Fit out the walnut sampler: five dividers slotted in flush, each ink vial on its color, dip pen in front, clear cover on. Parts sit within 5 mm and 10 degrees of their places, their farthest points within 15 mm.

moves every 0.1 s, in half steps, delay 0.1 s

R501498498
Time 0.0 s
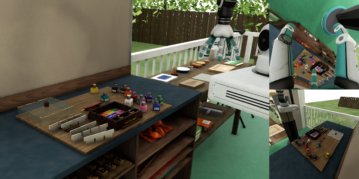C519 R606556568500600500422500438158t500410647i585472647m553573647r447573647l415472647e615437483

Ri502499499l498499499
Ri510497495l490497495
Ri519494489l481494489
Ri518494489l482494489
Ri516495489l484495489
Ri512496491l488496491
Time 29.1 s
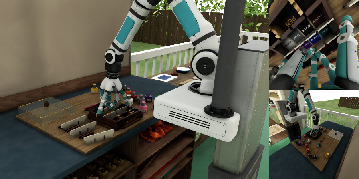C519 R473620549492600502423492564002t500492647i602467638m506507648r494508647l405470642e531476517

R499500493503500497500l499499499
R500502494l498499499
R500504497t500504498i499500500r504496498l497499498
R501506499499500499500i498500501l497499499
R503506500m497495497l498499499
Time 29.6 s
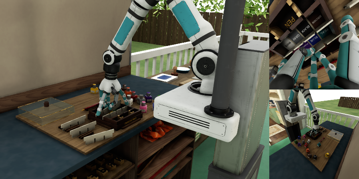C519 R473621548494600504423493563003t500492647i602467638m506507648r493508648l403468641e529477516

R503506500i498501501l498500499
R503506500
hold
R501502499
hold
hold
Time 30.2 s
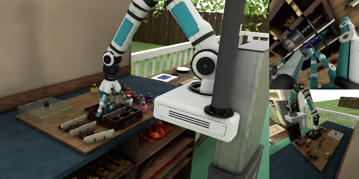C519 R473622549495600504423494563003t500492647i599468639m506507648r493508648l399468639e528478517

R503504500501500501500
R504506502503500506500
R504510502
R503514500501500501500
R503512500
hold
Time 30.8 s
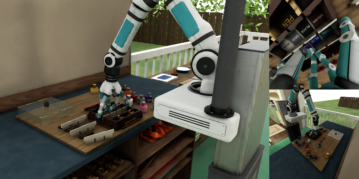C519 R473624549493600505423491563002t500492647i600468639m506507648r493507648l398468638e528478517

hold
R503512500
R503516500
R503514500
hold
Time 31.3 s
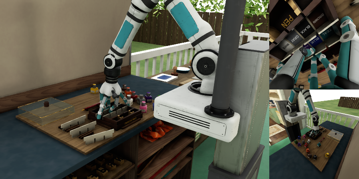C519 R473625549493600505423491563002t500492647i601468638m506507648r494508648l397468637e527479517

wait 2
R503506500t500503498i499500501m497497498r503498498l502500502
Rt500501499i499500500m499499499r501499499l501500501
Rt500499500i499500500m500501500r500501500l501500500
Ri499500500l499500499
Rt500499500m500501500r499501500l501500500
Rt500499500m501501500
R503500500t500497500m502502500r498502500l502501502
